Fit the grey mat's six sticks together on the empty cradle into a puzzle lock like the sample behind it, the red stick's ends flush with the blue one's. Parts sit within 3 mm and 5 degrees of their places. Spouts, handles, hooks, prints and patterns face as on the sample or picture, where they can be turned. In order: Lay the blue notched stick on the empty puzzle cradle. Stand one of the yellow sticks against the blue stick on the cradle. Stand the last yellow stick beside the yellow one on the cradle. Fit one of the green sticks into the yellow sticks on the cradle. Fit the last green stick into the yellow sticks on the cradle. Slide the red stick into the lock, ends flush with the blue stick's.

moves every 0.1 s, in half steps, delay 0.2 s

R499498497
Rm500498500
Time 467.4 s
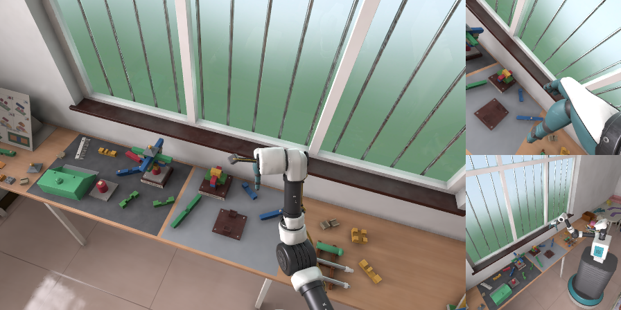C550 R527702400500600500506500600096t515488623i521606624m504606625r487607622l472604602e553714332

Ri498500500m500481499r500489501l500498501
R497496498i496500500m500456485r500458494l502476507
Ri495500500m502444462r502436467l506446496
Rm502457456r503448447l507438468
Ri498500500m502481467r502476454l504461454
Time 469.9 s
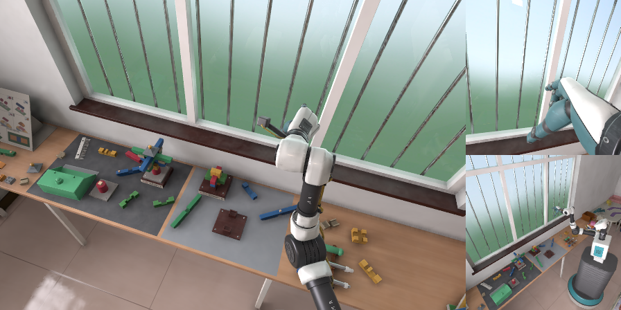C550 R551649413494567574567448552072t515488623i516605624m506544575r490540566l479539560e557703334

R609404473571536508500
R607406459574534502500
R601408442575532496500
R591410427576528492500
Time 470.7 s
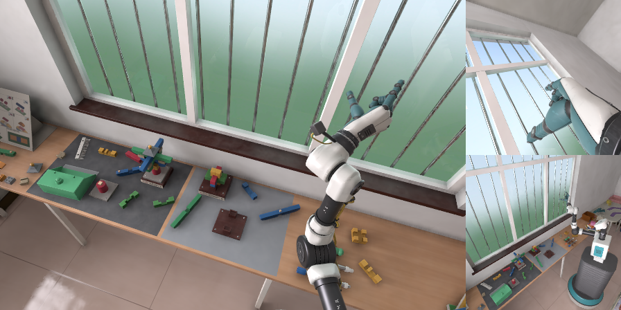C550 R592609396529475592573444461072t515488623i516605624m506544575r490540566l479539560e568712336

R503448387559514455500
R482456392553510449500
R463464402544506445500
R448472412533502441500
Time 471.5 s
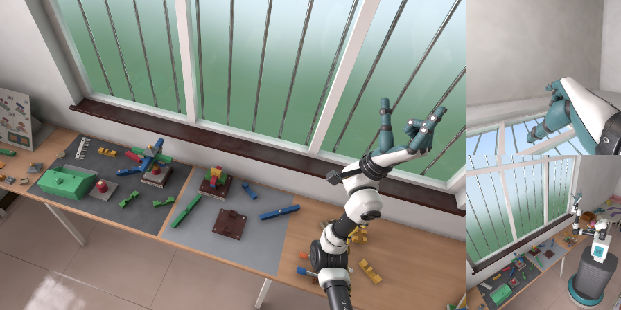C550 R585590358494415552534449421072t515488623i516605624m506544575r490540566l479539560e580722335

R434516479489498441500
R439526491481498444500
R450534504475500447500
R458540513469502453500
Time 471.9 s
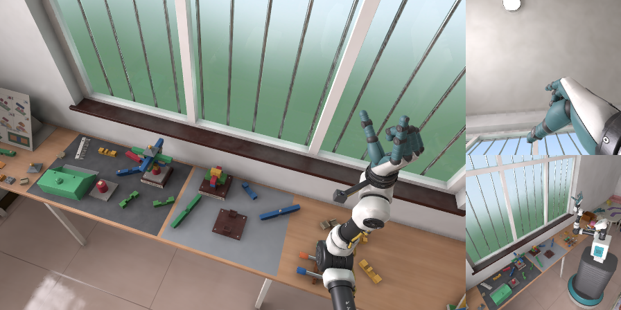C550 R570593353460426554511438423072t515488623i516605624m506544575r490540566l479539560e584722335

R469544519466506458500
R480548523460508464500
R490550526459508470500
R501552528456510476500
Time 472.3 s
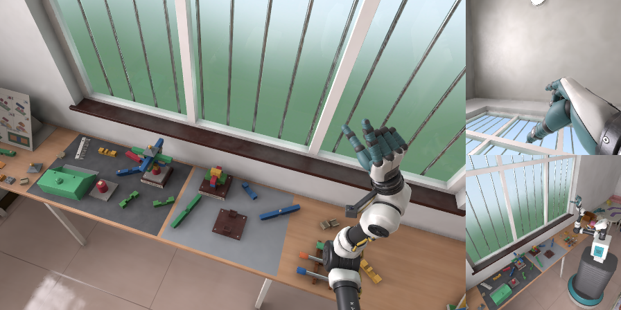C550 R563603357443454568488422438072t515488623i516605624m506544575r490540566l479539560e590722335

R508552527456512480500
R514550524456514485500
R520546522458514488500
R524544518460516494500
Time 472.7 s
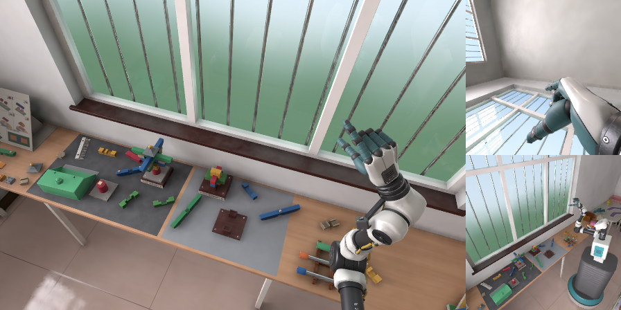C550 R564615363443485581472411464072t515488623i516605624m506544575r490540566l479539560e594722334

R526540515463516497500
R527538513466516499500
R528534511470516501500
R527532508471514502500
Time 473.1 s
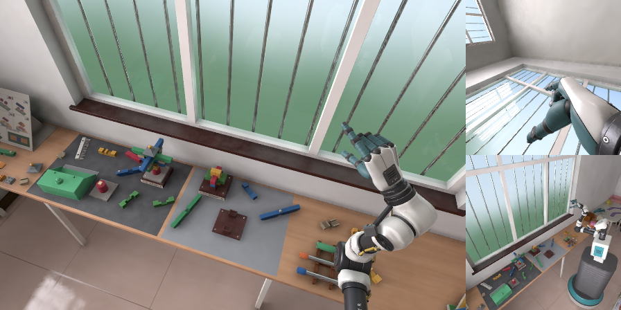C550 R570625368452510587466406492072t515488623i516605624m506544575r490540566l479539560e598722333

R525528505475514504500
R521522503477512504500
R518518501482512504500
R514514499485510503500
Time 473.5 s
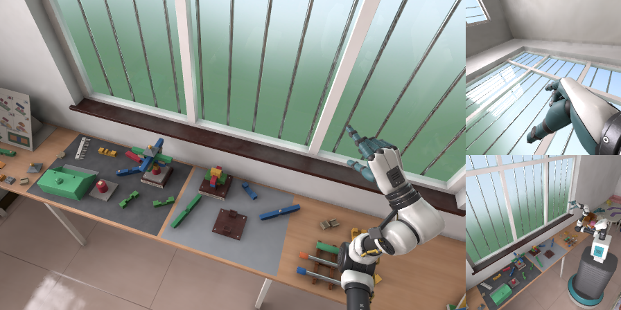C550 R576633370460525588469406513072t515488623i516605624m506544575r490540566l479539560e601722333

R513512498489508503500
R508506498492504502500
R503502499
hold
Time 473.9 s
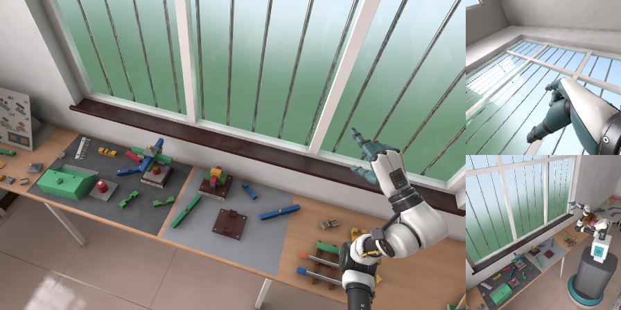C550 R579636370464533587472407524072t515488623i516605624m506544575r490540566l479539560e602721332

R497498498
hold
hold
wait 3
R494494494
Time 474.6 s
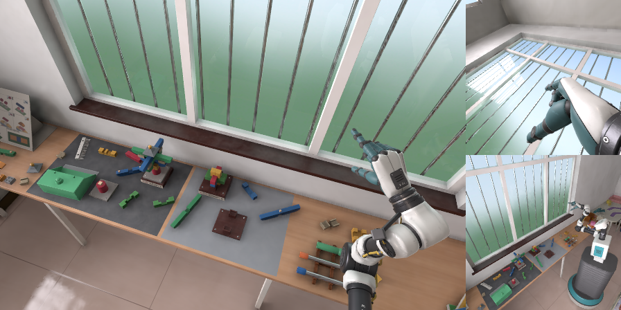C550 R580637370464534587473407525072t515488623i516605624m506544575r490540566l479539560e602721332

R494492494
hold
hold
hold
R498512503496506500500t500506502i499494502
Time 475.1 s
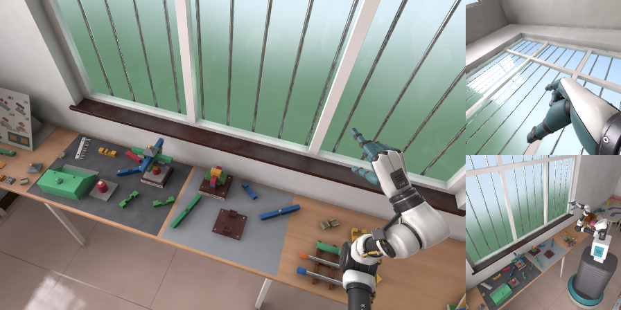C550 R580636370464534587473407525072t515488623i516605624m506544575r490540566l479539560e602721332

R501528510491512500500t500512501i499489501
R504550521486518501500i500488501
R509566530481522501500t500511500i500489500
R511580538478528499500t500510500i500489500
R513586539476530498500t500513500i500488500
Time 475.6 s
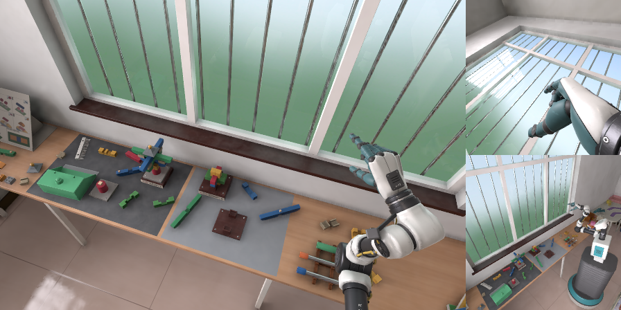C550 R581642372470538587475408531056t515498625i515595626m506544575r490540566l479539560e598723333

R513588539475530500500t500513500i500488500
R513590539475532500500t500511500i500488500
R513590542475532500500t500509500i500495500
R513590542475532500500t500502500i500495500
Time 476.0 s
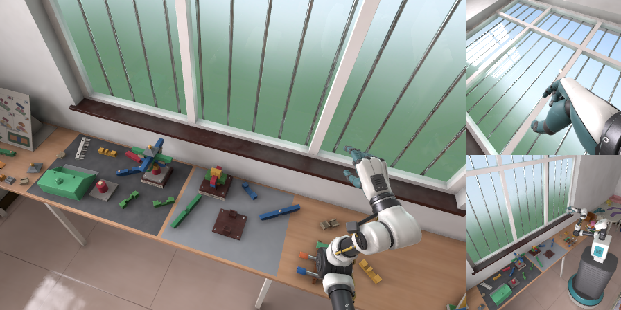C550 R584659380486552584483415549036t515511625i515581625m506544575r490540566l479539560e585732333

R513588542475532500500t500502500
R513588542475532500500t500501499i500496499
R515590543475532500500t501515497i502485497m500500497r500501498l500501498
R515590543475530500500t500505499i500494499m500500499r500500499l500501500
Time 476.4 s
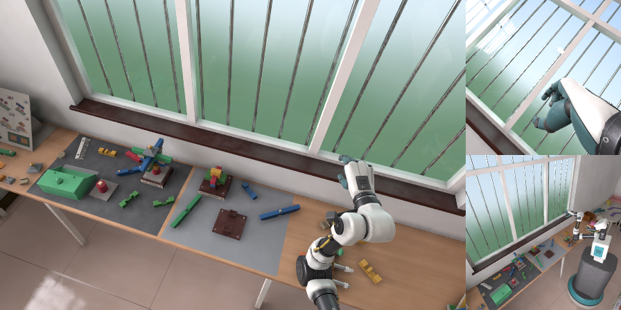C550 R588678388503565576495424565026t515518625i515574626m506544575r490540566l479539560e571740330

R514584540478530499500t501513498i501487498m500500497r500501498l500501498
R512576536480526498500t499494502i498509502m500500502r500500501l500500501
R510558528485522498500
R505538519488514500500m500500502
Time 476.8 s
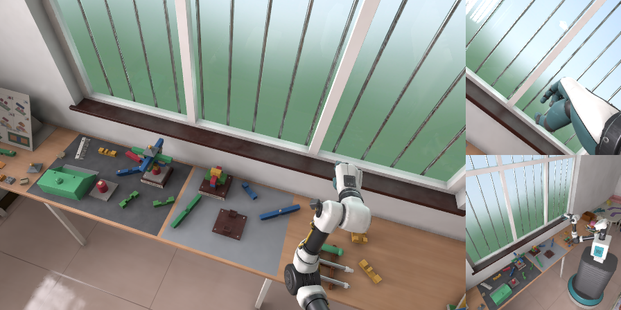C550 R592697396517577561510437577012t516527623i516564624m506544573r490540565l479540559e563746325

R502516508493508501500t500496500
R499504502i500501500
hold
hold
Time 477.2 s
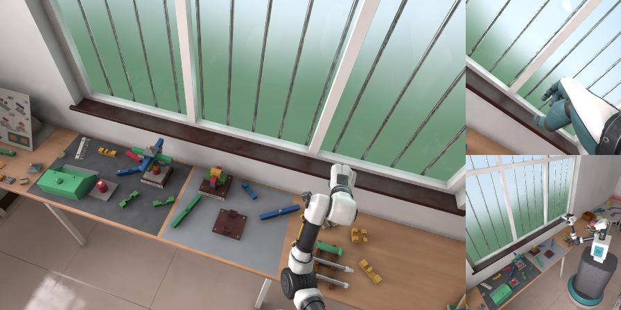C550 R594706401523582552519444580022t515521625i515573626m506544574r490540566l479539559e561749324

hold
B501503501
B505513504
B510526508
R487496502501500498500 B514540512
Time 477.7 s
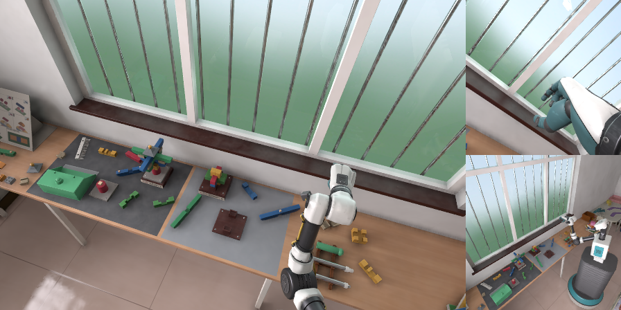C550 R594706401523582552519444580022t515521624i515573626m506544574r490540566l479539559e560749324

R485496503 B518550515
B520557516
B521559517
B520557517
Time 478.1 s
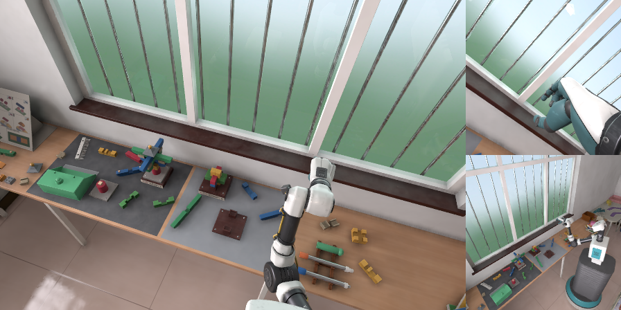C550 R574706409522582553516443581022t515521624i515573626m506544574r490540566l479539559e542748330

B518551516
B515543513
B511531509
B507517505
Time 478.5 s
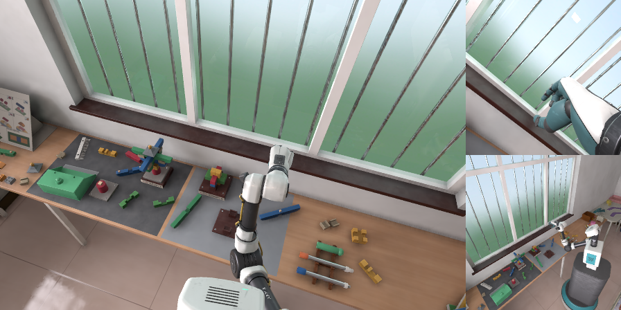C550 R542706420519582554512443581022t515521624i515573626m506544574r490540566l479539559e516749341

hold
hold
hold
hold
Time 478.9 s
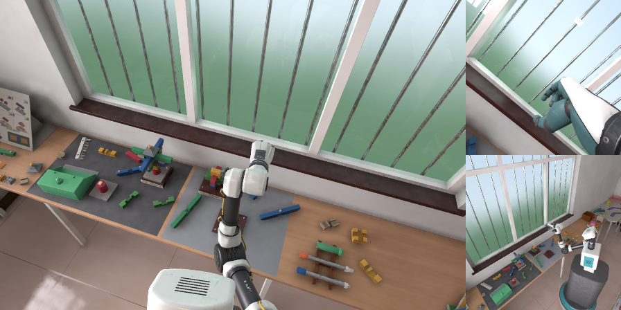C550 R530706424519582554511443582022t515521624i515573626m506544574r490540566l479539559e506749344

hold
hold
hold
hold
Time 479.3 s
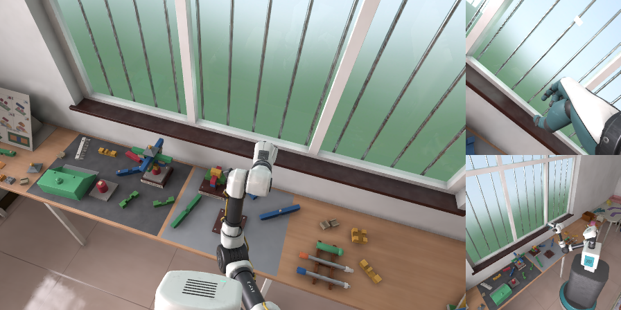C550 R532706424518582554511443582022t515521624i515573626m506544574r490540566l479539559e506749344

hold
hold
hold
R497512501497504501500
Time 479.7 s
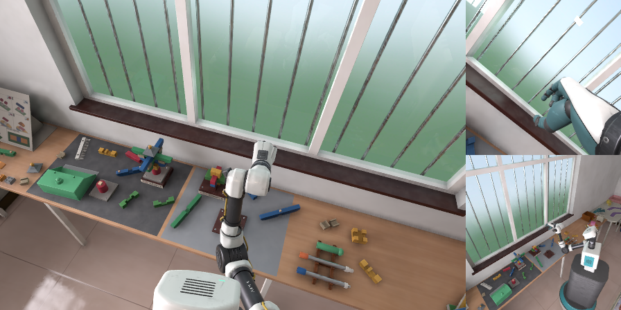C550 R532706424518582554511443582022t515521624i515573626m506544574r490540566l479539559e506749344

R499532506494510506500
R500562512490518510500
R500580516486524513500
R501598519483528514500
